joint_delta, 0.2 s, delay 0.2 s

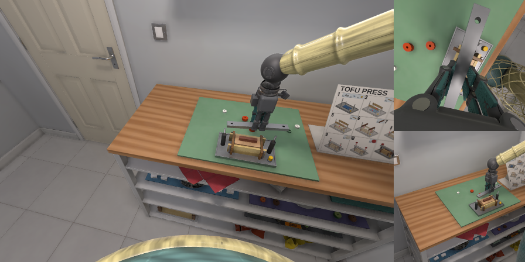R joints 141 33 29 114 -57 -54 -39, 674 -217 164, 1 -1 -100, -100 5 -1, 26. Torso joints 648. Base. Camera 132 3 640, 71 3 -70, 5 -100 0

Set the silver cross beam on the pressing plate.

R500471496514517528587474 B500500500
